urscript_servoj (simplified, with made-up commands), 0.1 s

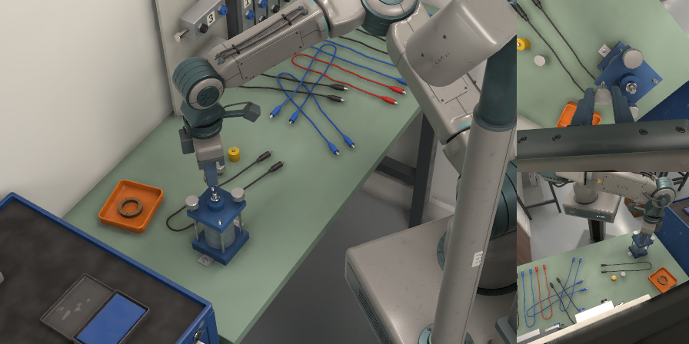R joints -2 62 83 100 -64 79 -164, 382 398 160, 0 0 -100, -99 14 0, 23. Torso joints 513. Base. Camera -678 629 1336, 65 -20 -74, -34 -94 -5
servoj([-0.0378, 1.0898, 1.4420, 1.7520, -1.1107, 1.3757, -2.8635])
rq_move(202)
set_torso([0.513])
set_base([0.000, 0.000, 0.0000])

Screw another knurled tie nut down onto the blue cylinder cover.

servoj([-0.0363, 1.0933, 1.4358, 1.7574, -1.1158, 1.3683, -2.8589])
rq_move(255)
set_base([0.000, 0.000, 0.0001])
